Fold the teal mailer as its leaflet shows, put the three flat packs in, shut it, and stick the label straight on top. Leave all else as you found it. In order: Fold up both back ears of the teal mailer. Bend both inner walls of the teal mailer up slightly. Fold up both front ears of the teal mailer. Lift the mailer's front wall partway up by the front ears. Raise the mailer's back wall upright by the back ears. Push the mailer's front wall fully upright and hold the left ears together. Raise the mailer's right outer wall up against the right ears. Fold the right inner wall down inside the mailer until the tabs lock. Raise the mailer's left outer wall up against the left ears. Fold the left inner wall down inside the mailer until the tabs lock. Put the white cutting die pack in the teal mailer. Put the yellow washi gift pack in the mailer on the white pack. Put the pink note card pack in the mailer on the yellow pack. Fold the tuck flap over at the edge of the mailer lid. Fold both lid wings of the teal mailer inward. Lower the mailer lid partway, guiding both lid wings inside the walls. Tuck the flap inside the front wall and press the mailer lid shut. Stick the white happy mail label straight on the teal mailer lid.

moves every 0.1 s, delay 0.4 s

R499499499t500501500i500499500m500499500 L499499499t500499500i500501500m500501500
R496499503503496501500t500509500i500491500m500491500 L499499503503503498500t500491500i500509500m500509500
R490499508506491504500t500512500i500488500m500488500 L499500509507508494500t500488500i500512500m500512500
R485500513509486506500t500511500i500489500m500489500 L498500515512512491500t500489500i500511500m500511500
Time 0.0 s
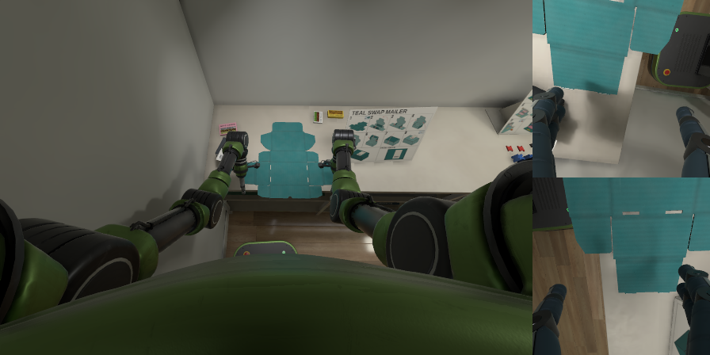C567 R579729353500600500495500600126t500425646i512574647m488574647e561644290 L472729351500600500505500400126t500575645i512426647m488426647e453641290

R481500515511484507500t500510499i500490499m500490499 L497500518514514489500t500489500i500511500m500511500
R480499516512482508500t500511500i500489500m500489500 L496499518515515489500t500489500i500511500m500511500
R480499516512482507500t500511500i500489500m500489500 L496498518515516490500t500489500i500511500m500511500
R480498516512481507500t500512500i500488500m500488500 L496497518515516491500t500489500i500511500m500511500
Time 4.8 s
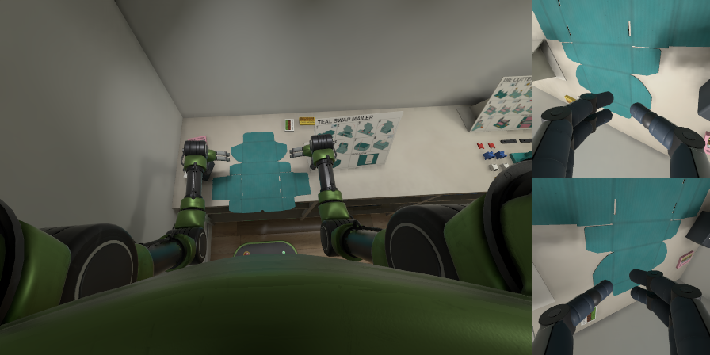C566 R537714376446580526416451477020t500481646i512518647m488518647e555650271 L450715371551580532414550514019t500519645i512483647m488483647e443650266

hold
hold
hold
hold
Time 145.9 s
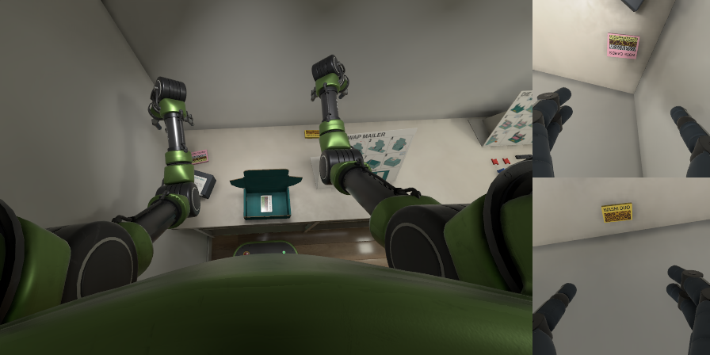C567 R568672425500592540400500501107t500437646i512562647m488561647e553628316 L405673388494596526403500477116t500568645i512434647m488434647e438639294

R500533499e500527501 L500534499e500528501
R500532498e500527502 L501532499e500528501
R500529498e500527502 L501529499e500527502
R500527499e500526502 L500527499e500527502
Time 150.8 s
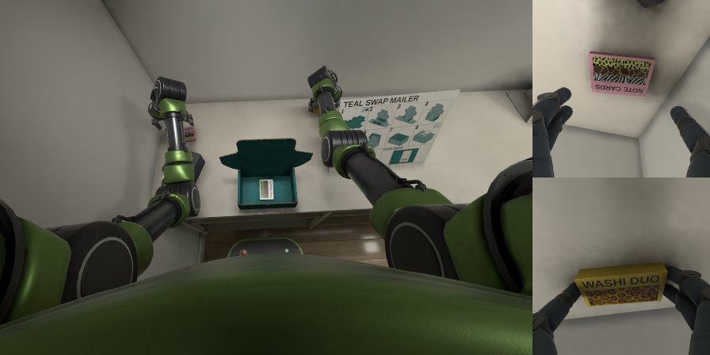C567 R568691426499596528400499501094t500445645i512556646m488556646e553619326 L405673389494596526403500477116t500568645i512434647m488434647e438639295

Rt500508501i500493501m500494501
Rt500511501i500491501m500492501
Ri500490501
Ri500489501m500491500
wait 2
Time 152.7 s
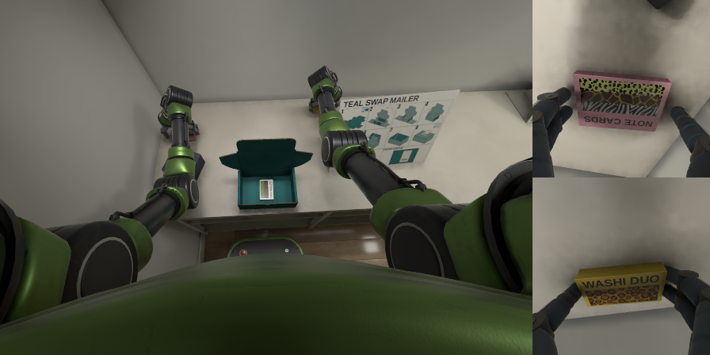C567 R568691426499596528400499501090t500447646i512554646m488554646e553619326 L406691389497599513403500477116t500568645i512434647m488434647e437636300

Lt500494500i500505500
Lt500496500i500506501m500504500
Lt500496500i500507501m500504500
Lt500495500
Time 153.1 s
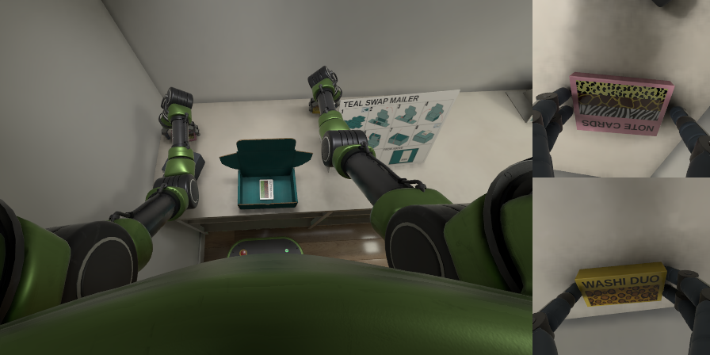C567 R568691426499596528400499501090t500447646i512554646m488554646e553619326 L406692389498599513403501477112t500565646i512434646m488437647e437636300

Li500507501m500499500
Lt500501500i500507501
hold
Li500507501
Lm500499500
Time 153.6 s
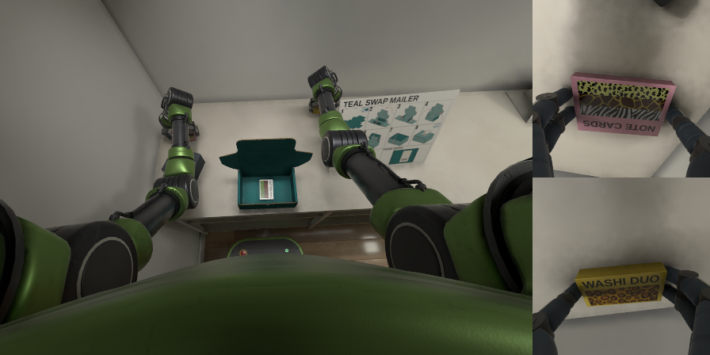C567 R568691426499596528400499501090t500447646i512554646m488554646e553619326 L406692389498599514403501477104t500559646i512436646m488439647e437636300

Li500507501m500499500
hold
Lt500497500i500504501m500502500
Lt500493501i500507502m500505501
Lt500490501i500509502m500508501
Li500510502
Lt500492501i500511502m500508501
Li500512502
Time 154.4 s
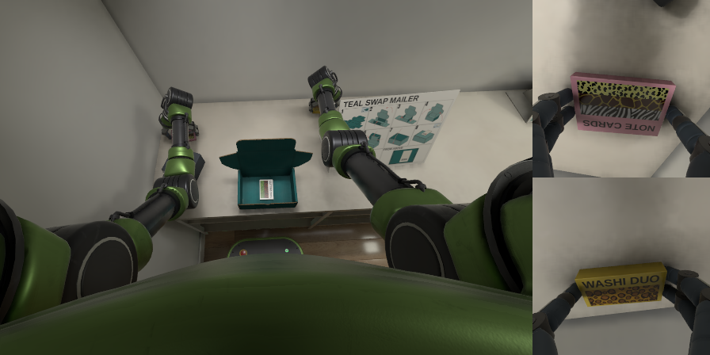C567 R568691426499596528400499501090t500447646i512554646m488554646e553619326 L406692389498599514403501477103t500559646i512439646m488439647e437636300

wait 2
R501499498 L500499499
R501496498e499493502 L500495499e501494501
R500489498e499486502 L500489499e501488501
R500481499e499478502 L500481499e501480501
R500472498e499474502 L500473498t500491501i500509501e500475501
R500466498e499472501 L500466498e500472502
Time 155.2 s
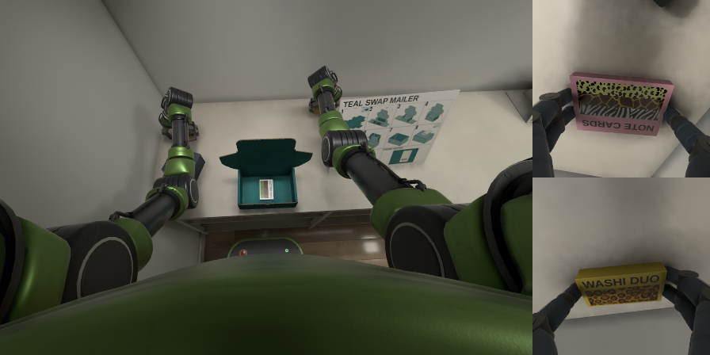C567 R568691426499596527400499501090t500447646i512554646m488554646e553619326 L406692389498599513403501477100t500557646i512440647m488440647e437636300

R500466498e500471501 L500467498e500471502
R500469498e500470502 L500469499e500471502
R500472499e500469503 L500472499e500471502
R500471499e500470503 L500471499e500471502
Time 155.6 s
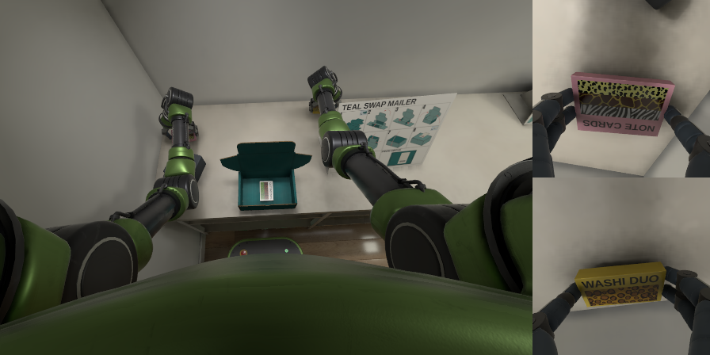C567 R569691425500596527400500501090t500447646i512553646m488553646e553618325 L406691388497599513403500477100t500558646i512441647m488441647e437635299

R500472499e500469503 L500472499e500471502
R500471498e500470503 L500472499e500471502
R500473498e500469503 L500473499e500471502
R500472498e500469503 L500472499e500471502
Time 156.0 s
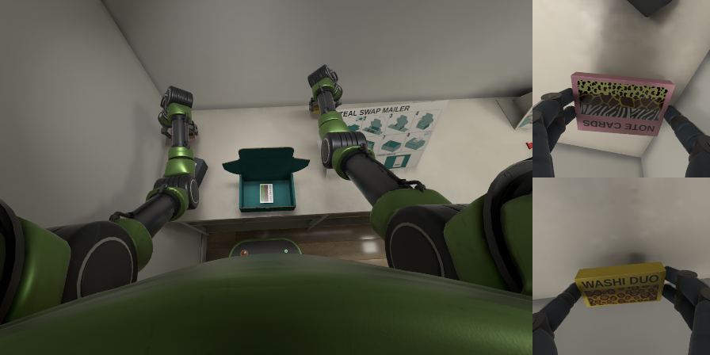C567 R568690425500596527400500501090t500447646i512553646m488553646e553618325 L406690389497599514403500477100t500558646i512441647m488441647e437635299

R500472499e500469503 L500472499e500471502
R501473499e500469503 L500473499e500471502
R501472498e500470503 L500472499e500472502
R501473498e500470503 L500473499e500472502
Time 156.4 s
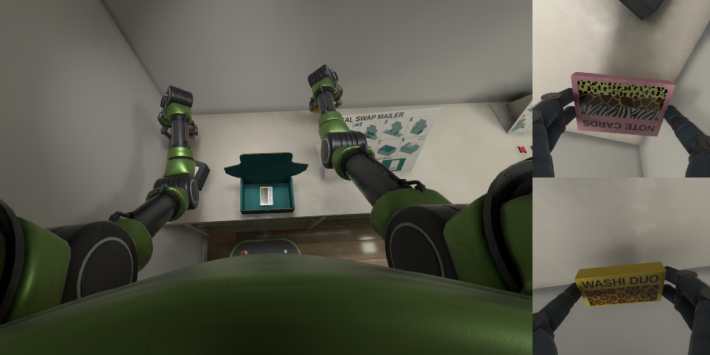C567 R568690425500596527400500501090t500447646i512553646m488553646e553618325 L406690389497599513403500477100t500558646i512441647m488441647e437635299

R500472498e500470503 L501473498e500472502
R500473498e499469503 L501473498e500472502
R500472498e499469503 L500473498e500471502
R500475498e499468504 L500475499e500471503
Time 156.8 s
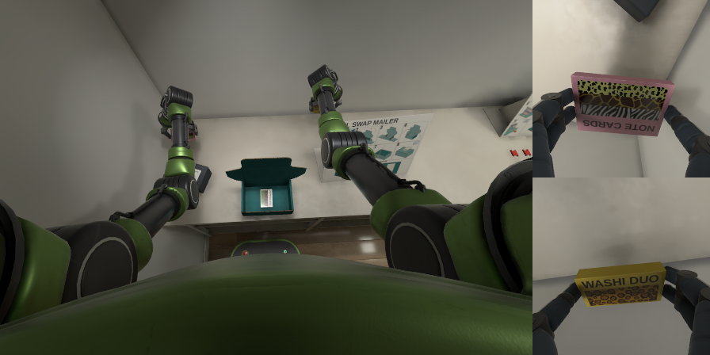C567 R569690425500596528400500501090t500447646i512553646m488553646e553618325 L406690389497599513403500477100t500558646i512441647m488441647e437635299

R500480498e499468505 L500480499e500472503
R500487498e500476505 L500487499e500480503
hold
hold
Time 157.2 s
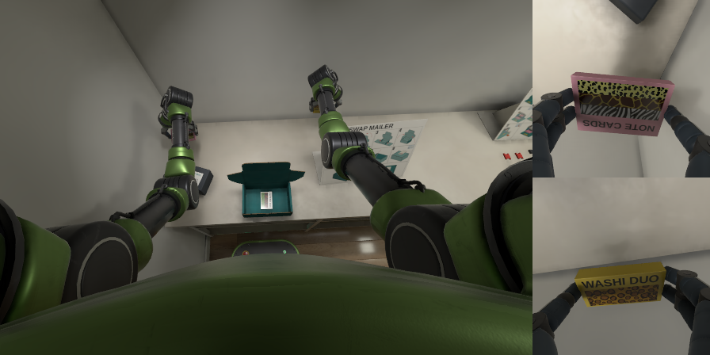C567 R569690425500596527400500501090t500447646i512553646m488553646e553618325 L406690388497599513403500477100t500558646i512441647m488441647e437635299

hold
R498497497
R489492490501500500500
R477487481
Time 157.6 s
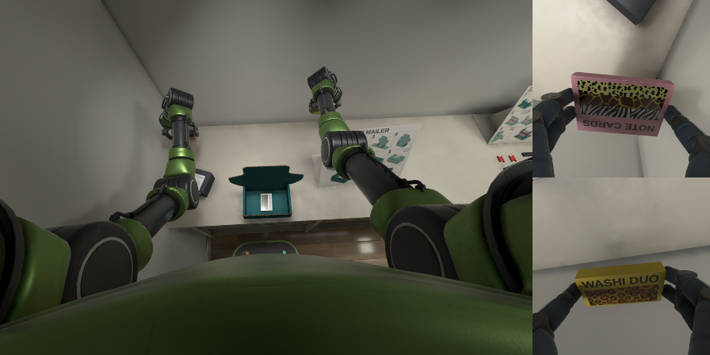C567 R569692425500596527400500501090t500447646i512553646m488553646e553619325 L406692388497599513403500477100t500558646i512441647m488441647e437636299

R465480471502500500500
R456476463502499500500
R452475456502499500500
R454476450502499500500
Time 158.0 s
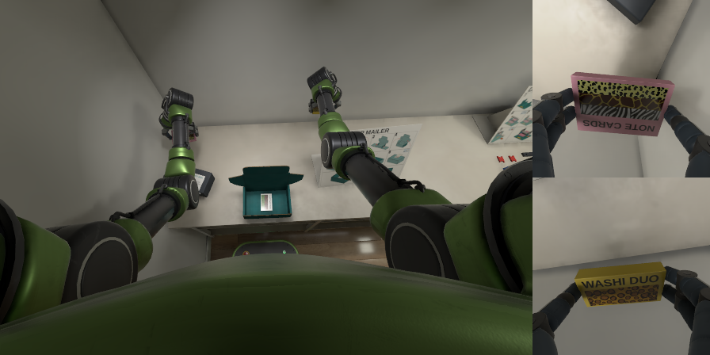C567 R567691424500596528400500501090t500447646i512553646m488553646e552623321 L406692388497599513403500477100t500558646i512441647m488441647e437636299

R461480444
R469483439502499501500
R476487434502499501500 Li500508501m500507501
R482489431503499501500
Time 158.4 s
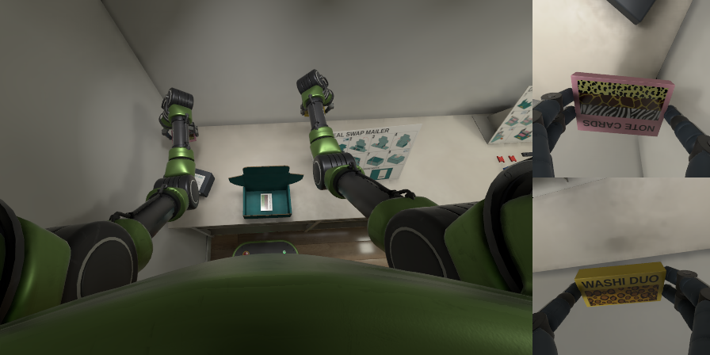C567 R553684413500595530400500500090t500447646i512553646m488553646e547634308 L406692388497599513403500477100t500558646i512441647m488441647e437636299

R490492429
R497494428502500500500
R507496428502500500500
R514499429503500500500
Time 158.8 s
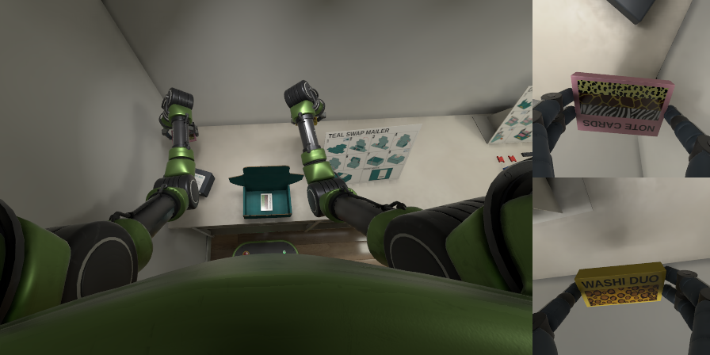C567 R543678394499594533400500499090t500447646i512553646m488553646e546644290 L406692389497599513403500477100t500558646i512441647m488441647e437636299

R520501430503499500500
R521503430503499500500
R518506430
R512509430503500500500
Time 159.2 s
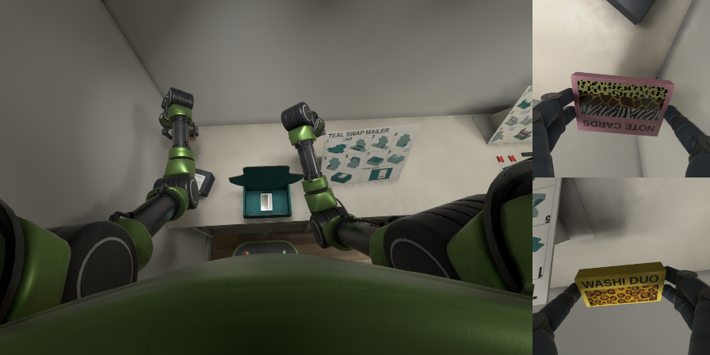C567 R542677372499593536400500499090t500447646i512553646m488553646e550650269 L406692389497599513403500477100t500558646i512441647m488441647e437636299

R503515431503500500500
R494520433504500499500
R482527440504499499500
R470531450504499500500
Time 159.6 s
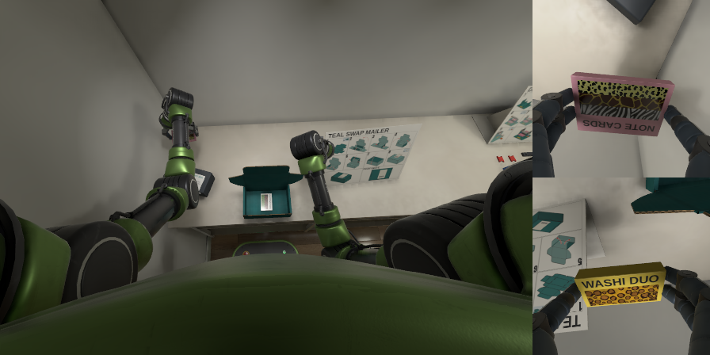C567 R548678349499592539400500498090t500447646i512553646m488553646e558651245 L406692389497599513403500477100t500558646i512441647m488441647e437636300

R458535464504499500500
R449536477504499500500
R442537487503499500500
R439537493503499501500
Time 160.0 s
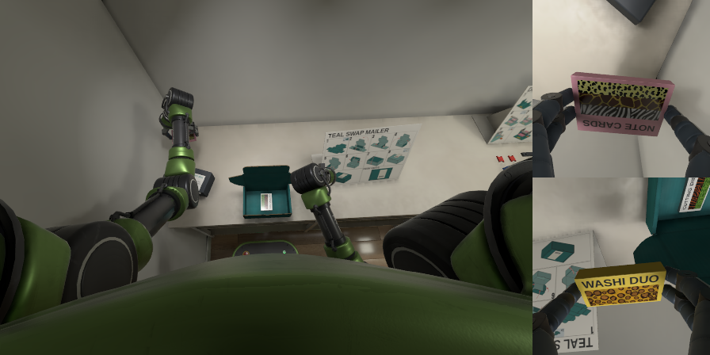C566 R545685329500590543400501498090t500447646i512553646m488553646e570646229 L406692389497599513403500477100t500558646i512441647m488441647e437636300

R437537497504499501500t500509500i500492500m500491501
R439538500
R445542502501499501500
R453547503498499501500
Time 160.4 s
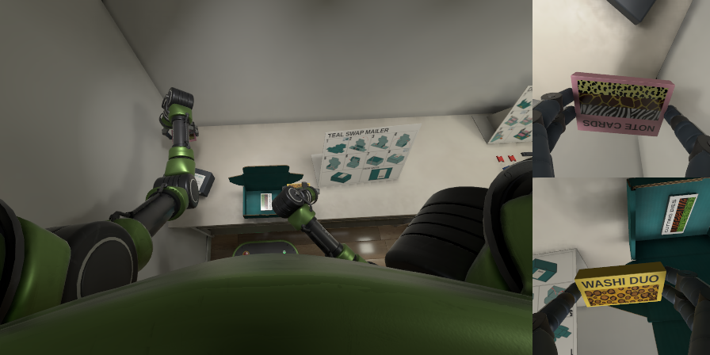C566 R529696322500588547400501497090t500447646i512553646m488553646e574648238 L406692389497599513403500477100t500558646i512441647m488441647e437636300

R466551502494499501500
R477552501492499500500
R487545500492500500500
R494536499494500500500
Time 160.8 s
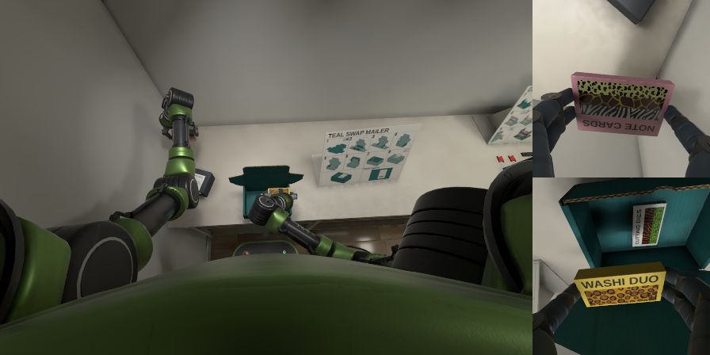C567 R510710322499587550400501496090t500446645i512553646m488553647e564651249 L406692389497599513403500477100t500558646i512441647m488441647e437636300

R498528499495500500500
R500523499496500500500
R501515499
R501508499
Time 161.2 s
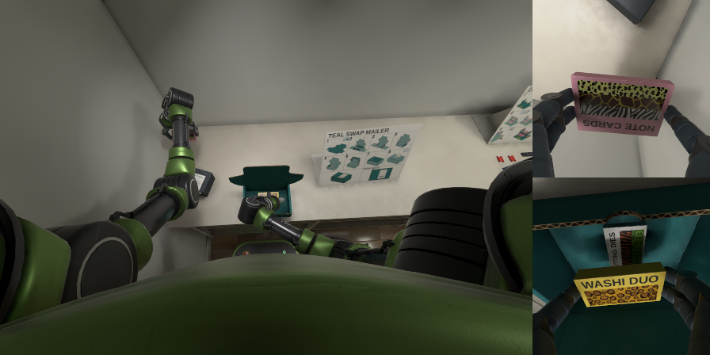C567 R502726323499590543400501496090t500446645i512553646m488553647e555651254 L406692389497599513403500477100t500558646i512441647m488441647e437636300

hold
hold
hold
Rt500505500i500496500m500496500 Li500507500m500508501
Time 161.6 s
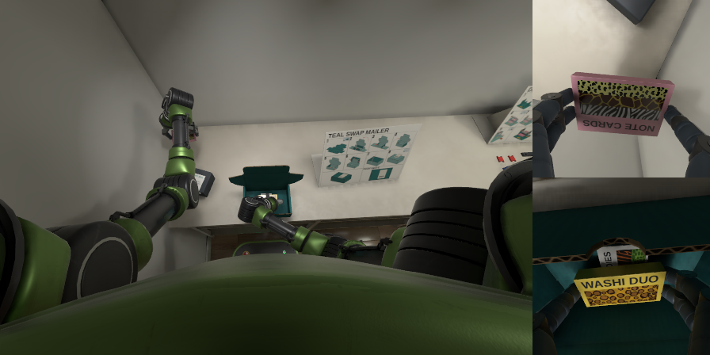C567 R502733323499592540400501496090t500446645i512553646m488553647e553651256 L406692389497599513403500477100t500558646i512441647m488441647e437636300

Rt500499500i500499500m500499500
Rt500498500i500501500m500502500
Rt500497500i500503500m500503500
Rt500497500i500504500m500504500
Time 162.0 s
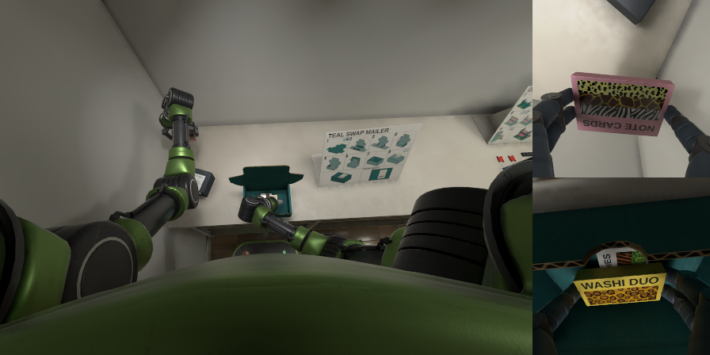C567 R502733323499592539400501496090t500446645i512553646m488553647e553651256 L406692389497599513403500477100t500558646i512441647m488441647e437636300

Rt500496500i500505500m500504500
Rt500498500
Ri500502501
hold
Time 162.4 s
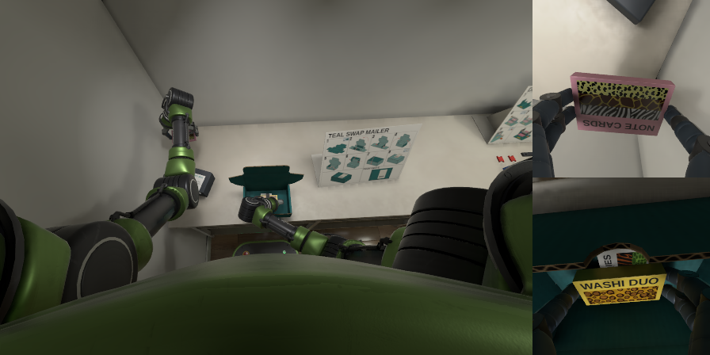C567 R502733323499592539400501496095t500443645i512555646m488555647e553651256 L406692389497599513403500477100t500558646i512441646m488441647e437636300

hold
Ri500499500
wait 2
R501485497503500501500
R502468496506500501500t500505500i500496500m500496500
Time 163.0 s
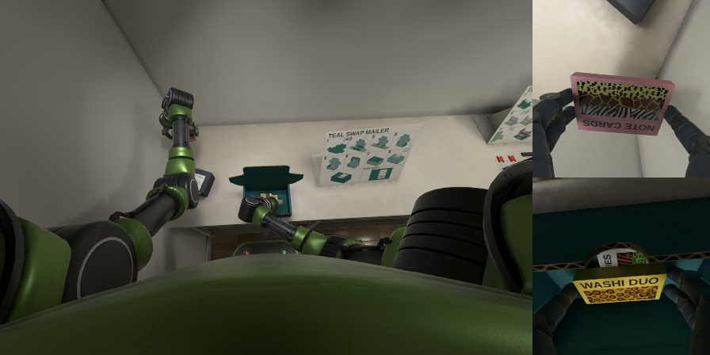C567 R502733323499592539400501496101t500441645i512558647m488558647e553651256 L406692389497599513403500477100t500558646i512441646m488441647e437636300

R506451493510499501500t500513500i500488500m500488500
R512443492512499501500t500513500i500488500m500488500
R529447493509498503500t500513500i500488500m500488500
R546456495505497506500t500512500i500488500m500488500
R560466497501496508500t500512500i500488500m500488500
R567472499500495509500t500512500i500488500m500488500
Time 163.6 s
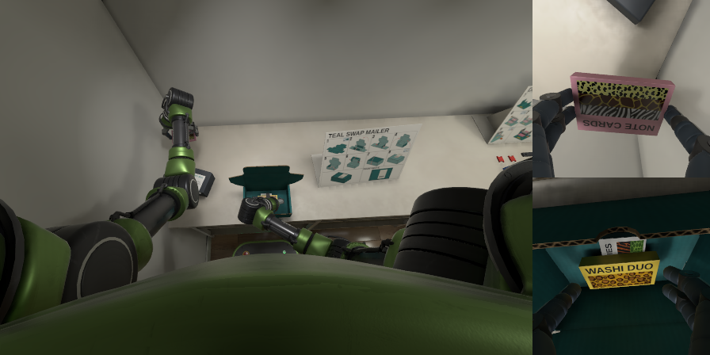C567 R503723322498589546400500495086t500448645i512552647m488552647e560651252 L406692389497599513403500477100t500558646i512441646m488441647e437636300

R570478502500495508500t500512500i500488500m500488500
R571482506501496507500t500512500i500488500m500488500
R569488510502497505500t500511500i500488500m500488500
R567492513503498504500t500502500i500498500m500498500
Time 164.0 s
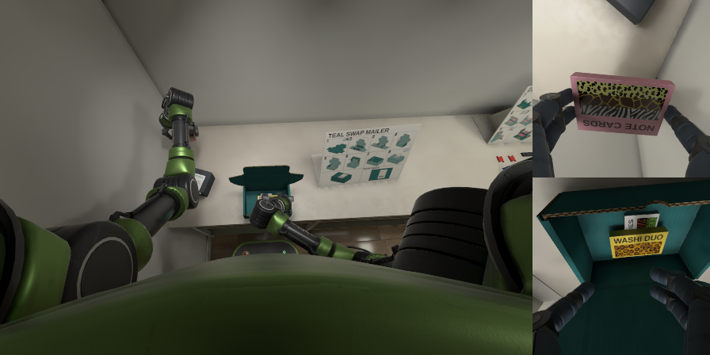C567 R516709321491586550401494492058t500463645i512538647m488538647e575648239 L406692389497599513403500477100t500558646i512441646m488441647e437636300

R561495514504498503500t500502500i500498500m500498500
R554497513503498503500t500501500i500499500m500499500
R538498509t500506499i500495499m500495499
R522498505502500501500t500501500i500499500m500499500
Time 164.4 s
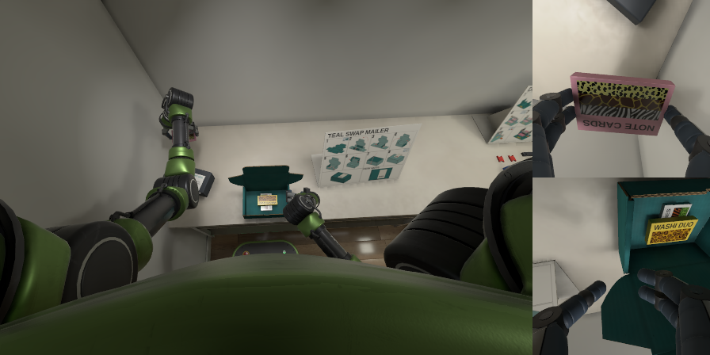C566 R538704323481585549402486487031t500476645i512524647m488524647e573642218 L406692389497599513403500477100t500558646i512441646m488441647e437636300

R509499502t500503499i500497499m500497499
Rt500500501i500498500m500498500
Rt500502500i500499500
Rt500505499i500497500m500497500
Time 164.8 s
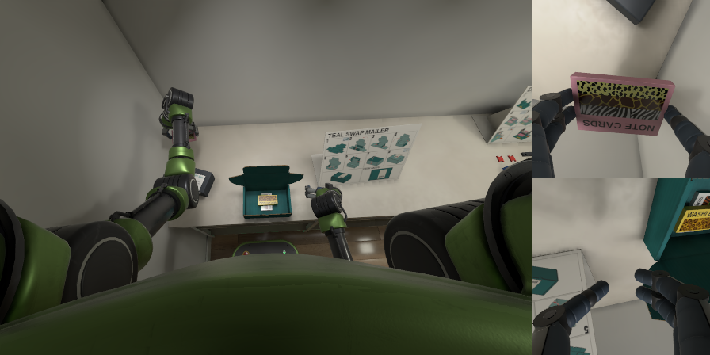C566 R554703327477583550403483484026t500479645i512522646m488522646e559640211 L406692389497599513403500477100t500558646i512441646m488441647e437636300

Rt500499500i500499500m500499500 B496500500
B485499500
B469497500
B456495500
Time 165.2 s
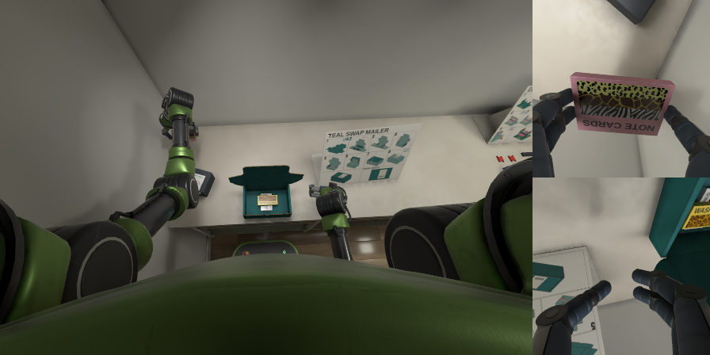C566 R555703328477583551403483485024t500480645i512521646m488520646e558640211 L406692389497599513403500477100t500558646i512441646m488441647e437636300

B450495501
B453496501
B463497500
B479498500
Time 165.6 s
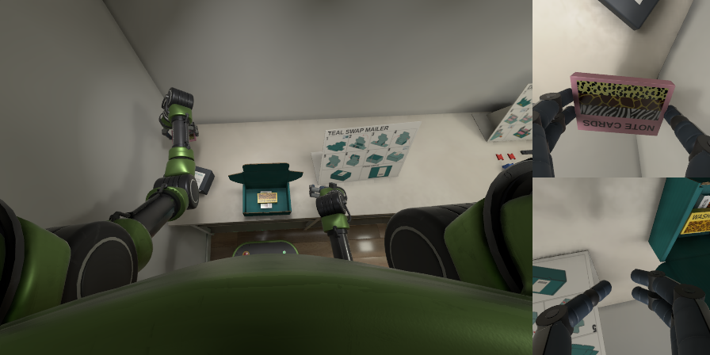C567 R556703325477583551403483485023t500479645i512520646m488519646e560640204 L406693387497599513403500477100t500558646i512441646m488441647e438636293

hold
hold
hold
hold
